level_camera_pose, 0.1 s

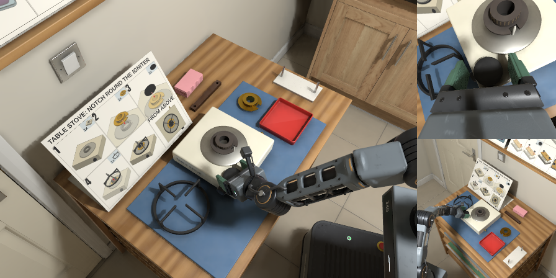R 70 867 442, -47 58 67, 82 0 58, 78. Camera 1825, 0 84 55, 100 0 0
R518717360453558567582500558078

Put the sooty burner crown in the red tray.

R517715361
